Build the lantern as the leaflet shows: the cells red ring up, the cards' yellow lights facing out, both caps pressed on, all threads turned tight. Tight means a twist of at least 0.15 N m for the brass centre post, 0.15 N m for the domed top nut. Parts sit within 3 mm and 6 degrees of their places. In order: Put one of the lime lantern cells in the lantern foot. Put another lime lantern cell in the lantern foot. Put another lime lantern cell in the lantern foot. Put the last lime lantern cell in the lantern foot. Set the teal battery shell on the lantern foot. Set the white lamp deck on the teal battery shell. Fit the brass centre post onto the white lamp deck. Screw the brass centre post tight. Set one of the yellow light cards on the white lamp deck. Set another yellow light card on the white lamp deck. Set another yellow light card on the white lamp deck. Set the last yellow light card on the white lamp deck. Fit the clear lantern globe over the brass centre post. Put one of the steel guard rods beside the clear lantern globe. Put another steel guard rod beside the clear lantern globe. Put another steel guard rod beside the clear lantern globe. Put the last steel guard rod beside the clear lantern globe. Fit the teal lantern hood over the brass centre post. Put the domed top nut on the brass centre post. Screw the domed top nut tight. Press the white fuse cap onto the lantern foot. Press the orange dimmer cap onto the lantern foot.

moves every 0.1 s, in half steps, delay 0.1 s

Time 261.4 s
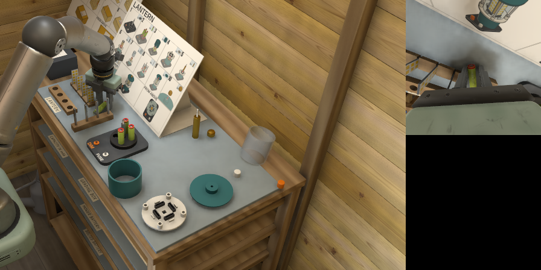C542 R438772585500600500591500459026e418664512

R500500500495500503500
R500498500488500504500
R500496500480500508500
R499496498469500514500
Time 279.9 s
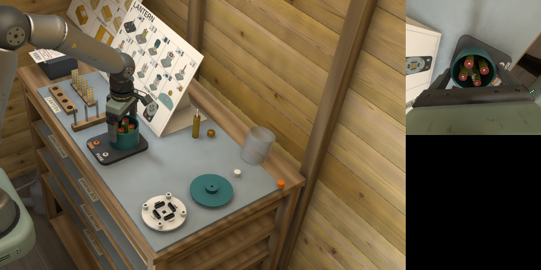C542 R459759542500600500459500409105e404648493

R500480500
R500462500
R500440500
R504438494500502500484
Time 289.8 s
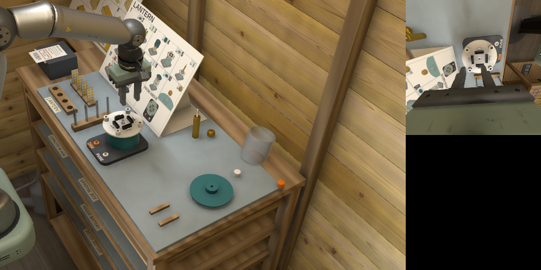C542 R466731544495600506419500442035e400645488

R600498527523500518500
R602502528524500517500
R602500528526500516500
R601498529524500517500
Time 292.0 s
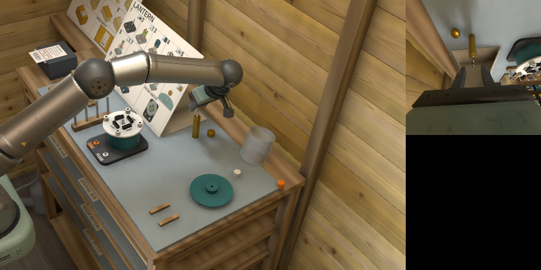C542 R514745557469585543419500442035e449682499

R500560500
R500538500
R500516500
R500506500500500500479
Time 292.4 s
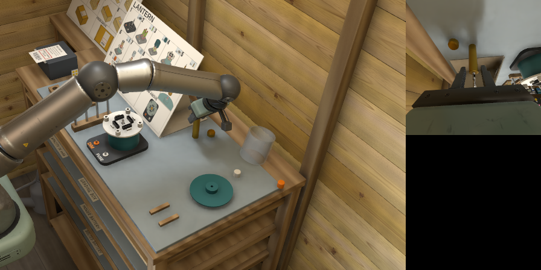C542 R514756557469585543419500442035e451684500

hold
hold
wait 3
R500496500500500500490
R500486500
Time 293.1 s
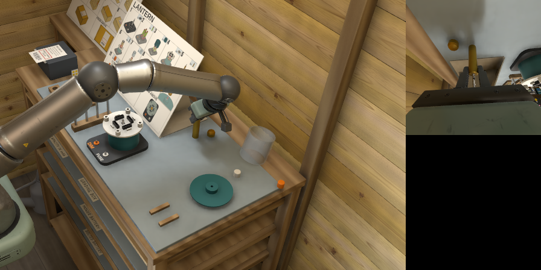C542 R514756557469585543419500442021e451684500

R500470500
R500440500
R499412498
R497402495502494495500
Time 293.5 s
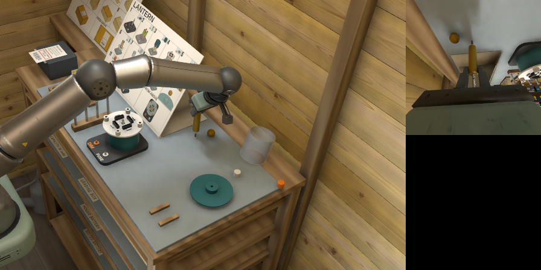C542 R514747557469585543419500442021e450683499

R495408491504488491500
R491432487508478485500
R487460480510466477500
R482482473512456471500
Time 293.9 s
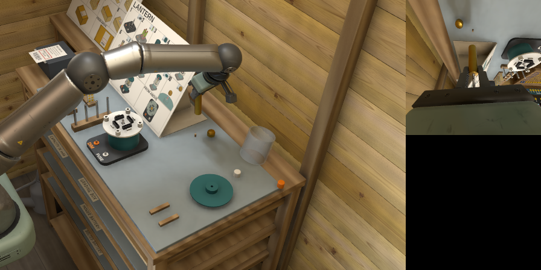C542 R513730555472586543428510432021e446676496

R478494471514452466500
R478498471514450466500
R477498473511448465500
R478500475509448466500
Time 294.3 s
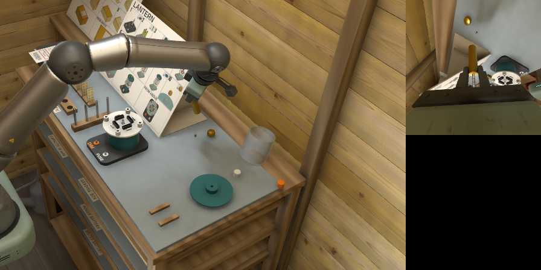C542 R508728548478588542463533413021e438666491

R476500476509448466500
R479500477509448466500
R479498477507448465500
R478498480505448466500
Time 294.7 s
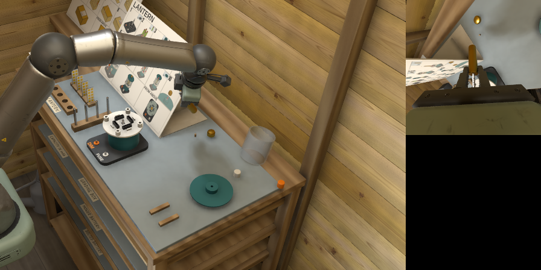C542 R503729543486590541510543410021e431658485

R477498481505446466500
R477500482505446466500
R476498483503446467500
R477498485500446466500
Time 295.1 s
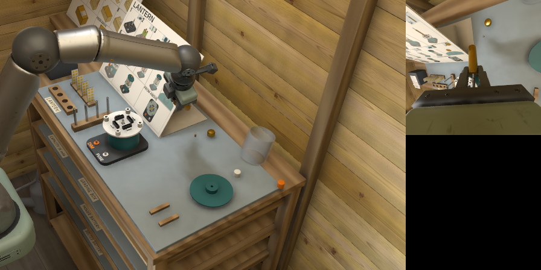C542 R498729539493591540556537426021e423652480

R477498487500446466500
R477498487501446468500
R477498487499446467500
R475498490497446468500
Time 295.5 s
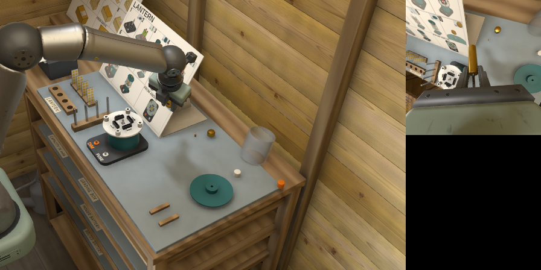C542 R493729536501592539588518457021e416648476

R476498492497448468500
R478498493496448466500
R475498495494446467500
R475498495492446468500
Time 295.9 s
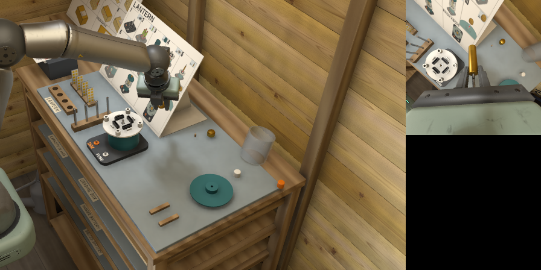C542 R487729535509592537600492496021e408645473

R476498497492446468500
R475498499491446469500
R476498501491446469500
R476498501489446470500
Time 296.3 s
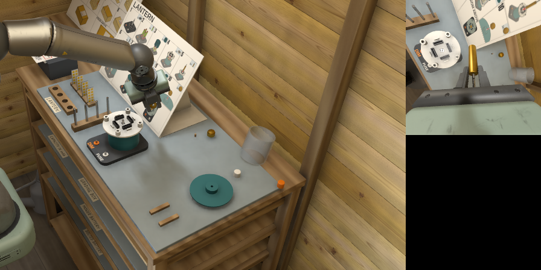C542 R482729534516592536587470538021e400642471

R474498502486448469500
R475498504486448469500
R475496504486448469500
R474498507484448470500
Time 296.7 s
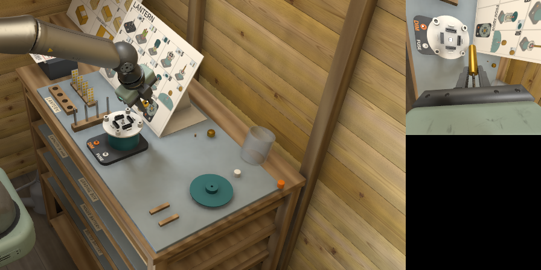C542 R476729535524591534555458572021e393641469

R473498509484448470500
R475498508483448471500
R473498509481448472500
R474498511480448470500
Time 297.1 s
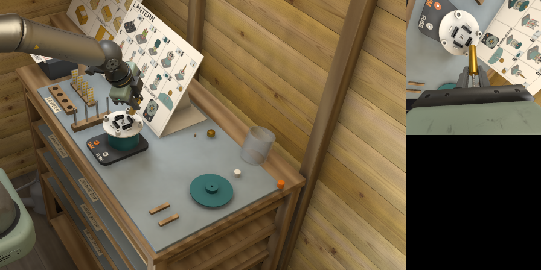C542 R471729537531589533512462592021e386640468

R473496514480448470500
R473498514478450471500
R474498516476452472500
R476498515478456475500
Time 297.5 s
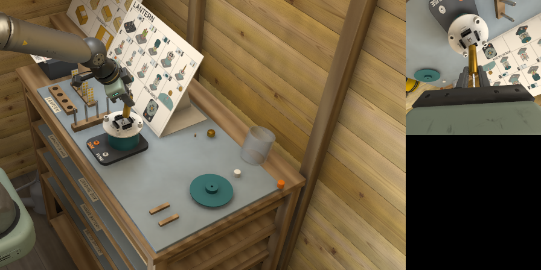C542 R465728540538587532467480592021e381639467

R480498513481462481500
R485498510486472485500
R492498506493484490500
R495504503
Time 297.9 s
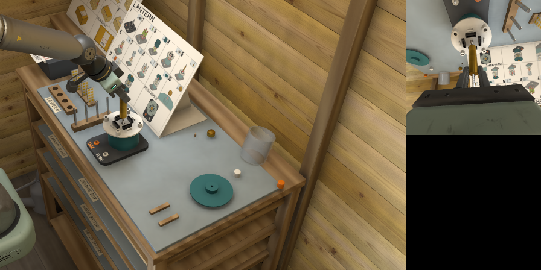C542 R461728542543585531443499582021e378639466

R498508501499498498500
R500508500
R500506500
hold
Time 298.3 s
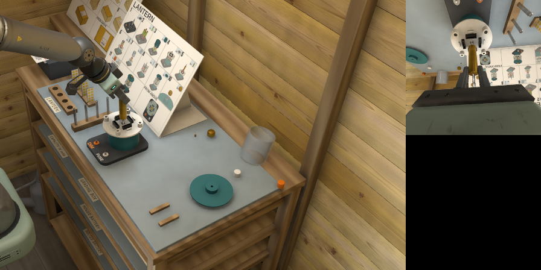C542 R461730543543585531441500581021e379639466

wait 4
R500500500
R499502498
R499504498
R500506500
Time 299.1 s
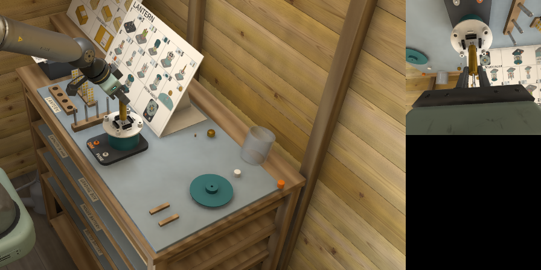C542 R461731543543585531441500581021e379639467

R500508500498500501500
R500508500
R498508501
R498508501
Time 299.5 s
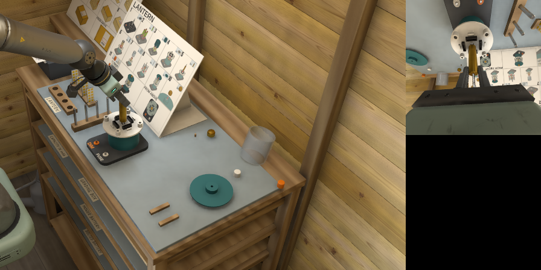C542 R461732543543585531441500581021e380639467

R500508500
R500510500
R500508500
R500500500
